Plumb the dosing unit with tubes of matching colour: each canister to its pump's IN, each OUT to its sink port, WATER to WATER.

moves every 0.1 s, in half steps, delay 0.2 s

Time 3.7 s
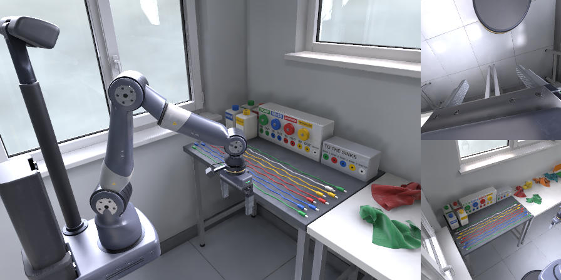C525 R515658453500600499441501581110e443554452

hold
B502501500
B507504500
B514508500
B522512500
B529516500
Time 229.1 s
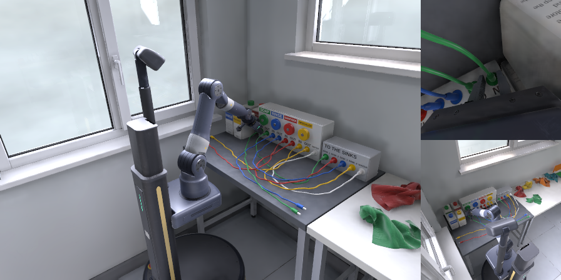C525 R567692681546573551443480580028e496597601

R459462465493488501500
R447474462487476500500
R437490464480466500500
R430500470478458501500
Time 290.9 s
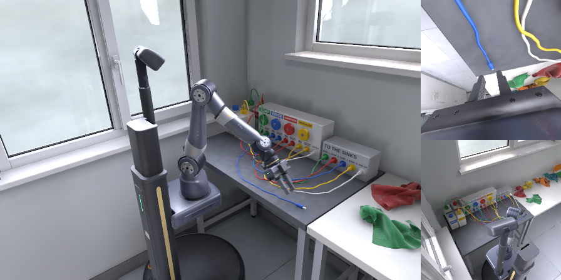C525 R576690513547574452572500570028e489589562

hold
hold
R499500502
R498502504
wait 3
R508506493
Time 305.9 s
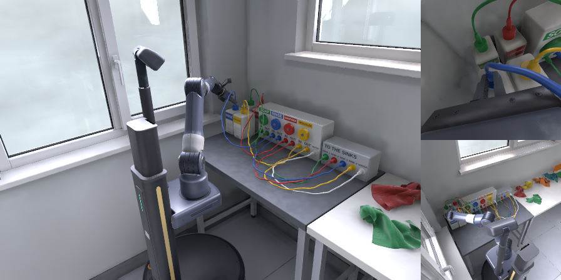C525 R533653713565567537549500413014e477597610

R503520499498500504500
R503528499
R503528499497500505500
R503536499495500506500
R503542499
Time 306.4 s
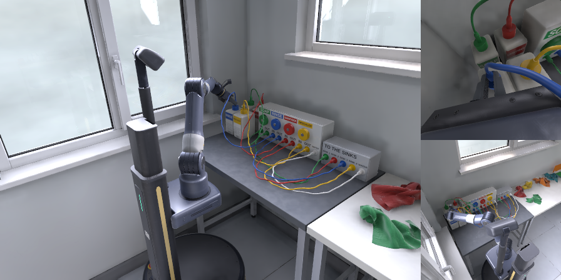C525 R533654713564567537549501413014e478597611

R503548499492500507500
R503546499
R503546499
hold
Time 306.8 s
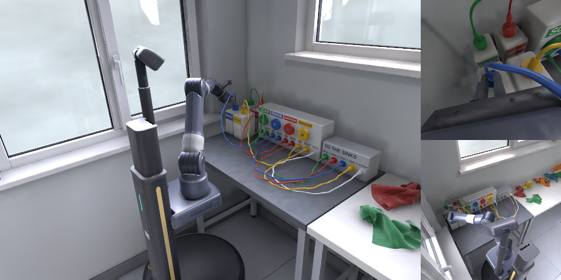C525 R533655713564567537550500413014e478597611

hold
R503532499495500506500
R503518499496500503500
R501504498497500501500
R501494498498500499500
R501492498
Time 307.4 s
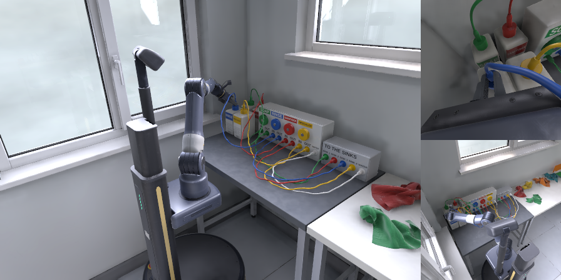C525 R533655713565567537550500413014e478597611

hold
R501492498503500499500
hold
hold
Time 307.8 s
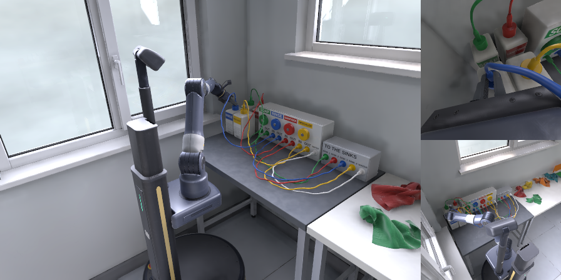C525 R533655713565567536550499413014e478597611

R499498497500500500500
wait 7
R499498497500500500514
R501496498
R501494498503500499500
R502496496
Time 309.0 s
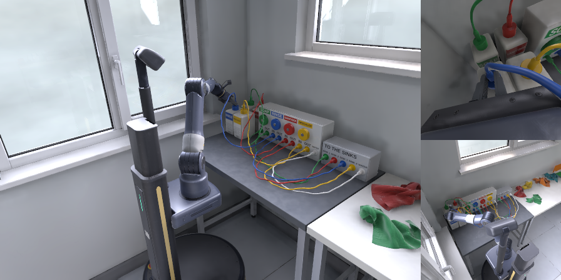C525 R533655713565567536550499413021e478597611

hold
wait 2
R496494494
R487486490
R474474481
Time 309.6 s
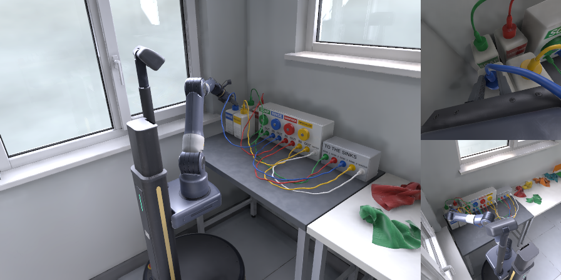C525 R533655713565566537550500413028e477597610

R459464470497500501500
R449464454
R445472439
R444478427
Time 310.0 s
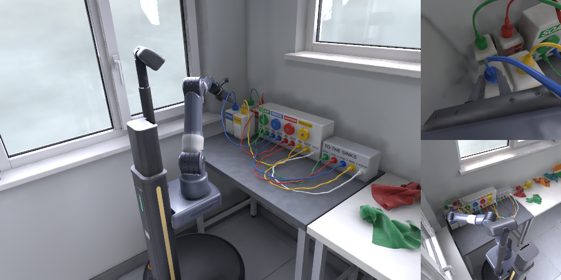C525 R528650710565567537550499413028e475595606

R444486421
R443488418
R445488419
R456492438
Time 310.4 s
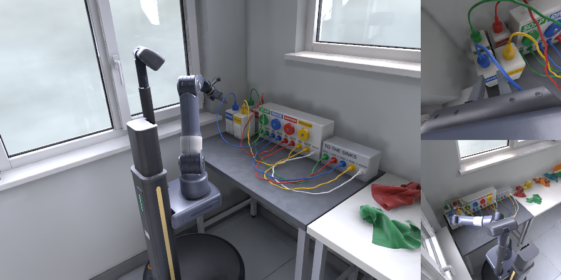C525 R515645695565567537550499413028e470589591

R471496458
R486498478
R493498488
R499498493
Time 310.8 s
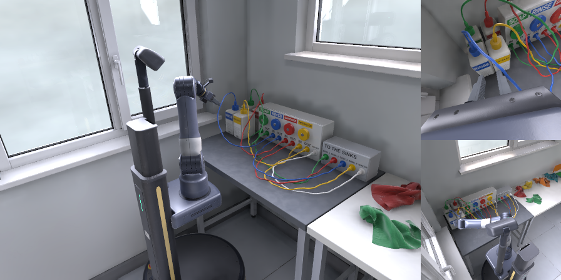C525 R505643682565567537550500413028e468587577

hold
hold
hold
hold
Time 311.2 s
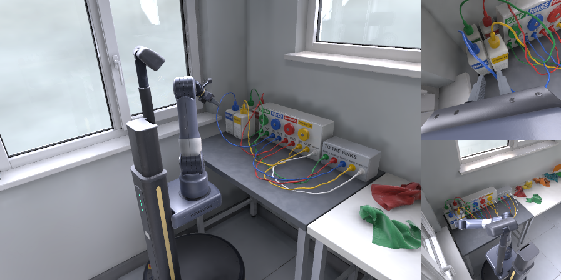C525 R504643680565567537550499413028e468587575

hold
hold
hold
hold
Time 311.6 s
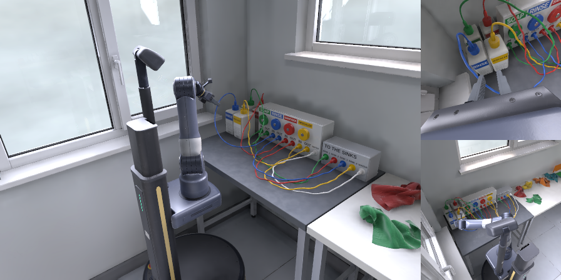C525 R504643680565567537550499413028e468587576

hold
hold
hold
hold
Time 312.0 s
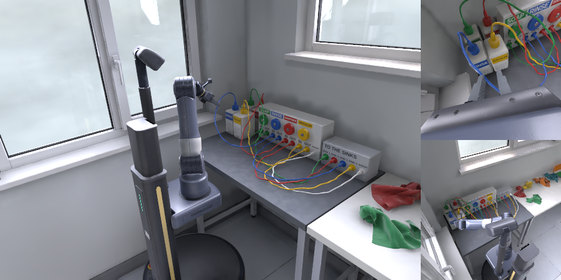C525 R504643680565567537550499413028e468587576

hold
R494486495
R485470491
R475448484
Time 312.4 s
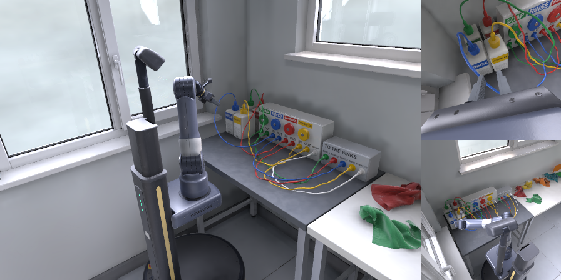C525 R504643680565567537550499413028e468587576

R466430478
R465422475
R466426478
R476448485
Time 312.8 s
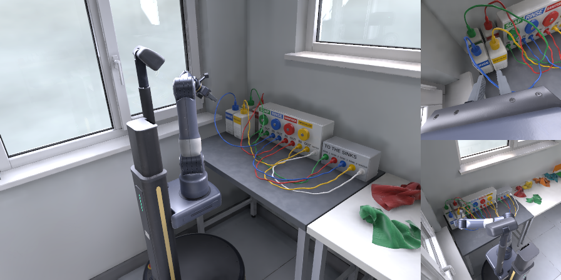C525 R499632678565567537550499413028e468587572

R487470490
R495486496
R497492496
hold
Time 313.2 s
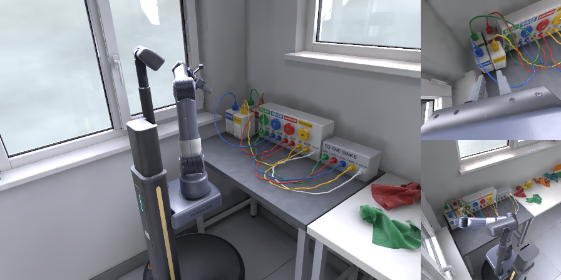C525 R494621674565567537550499413028e469587569

hold
hold
hold
hold
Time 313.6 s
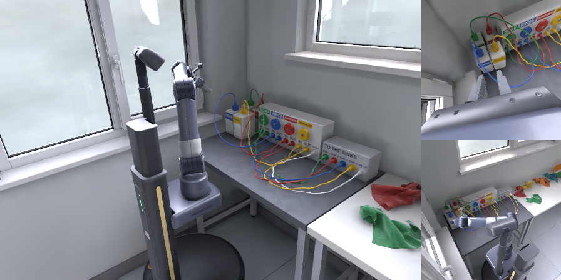C525 R493620674565567536549499413028e469587569

hold
hold
hold
hold
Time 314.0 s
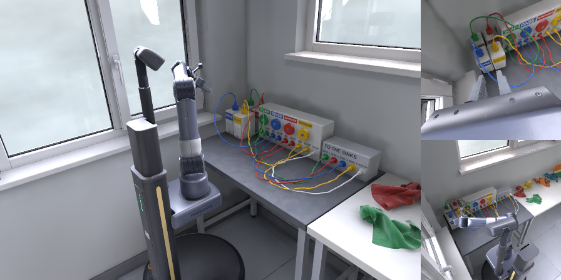C525 R493620674565567536549499413028e469587569

hold
hold
hold
hold
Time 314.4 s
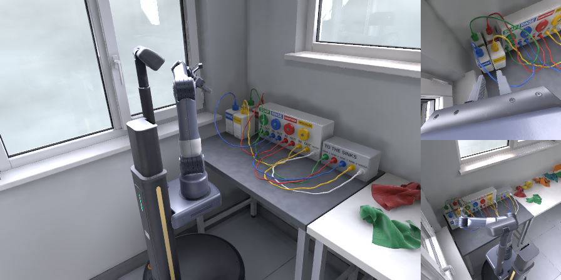C525 R493620674565567536549499413028e469587569

done
